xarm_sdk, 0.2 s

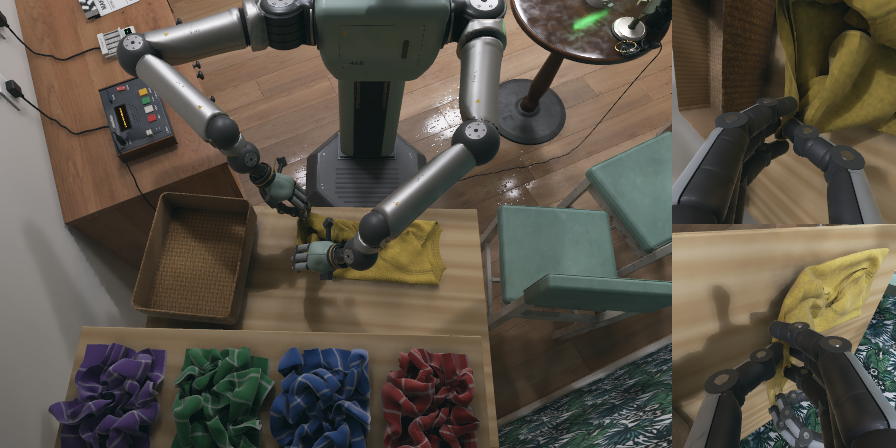R 467 -201 877, 24 52 -82, -7 85 52, 0, tips 0 -7 145, 23 -4 145, 0 10 149, -23 1 147. L 600 -199 869, -15 -64 -75, -4 76 -65, 0, tips 0 8 145, 23 3 145, 0 -9 149, -23 -1 145. Base. Camera 958 -72 2008, -38 -3 -93, -2 100 -3
right.set_servo_cartesian([466.9, -201.1, 877.3, 147.8, 14.0, 175.9])
right.set_gripper_position(0)
right.move_thumb(0.0, -6.8, 145.0)
right.move_index(23.0, -3.9, 144.7)
right.move_middle(0.0, 9.7, 148.9)
right.move_ring(-23.0, 0.8, 146.9)
left.set_servo_cartesian([599.5, -198.8, 868.9, -139.3, -8.3, 176.1])
left.set_gripper_position(0)
left.move_thumb(0.0, 7.6, 144.9)
left.move_index(23.0, 2.5, 145.2)
left.move_middle(0.0, -9.3, 149.2)
left.move_ring(-23.0, -0.5, 145.0)
base.move(0.0, 0.0, 0.0)

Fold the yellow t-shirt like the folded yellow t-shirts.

right.set_servo_cartesian([465.8, -213.3, 861.2, 147.3, 14.4, 175.8])
right.set_gripper_position(1)
right.move_thumb(0.0, 2.6, 140.6)
right.move_index(23.0, -3.6, 145.1)
right.move_middle(0.0, -1.1, 144.9)
right.move_ring(-23.0, -3.0, 144.9)
left.set_servo_cartesian([599.7, -210.2, 852.8, -137.4, -7.5, 176.3])
left.move_thumb(0.0, -0.4, 141.0)
left.move_index(23.0, 3.2, 144.7)
left.move_middle(0.0, 1.6, 144.6)
left.move_ring(-23.0, -0.4, 144.9)
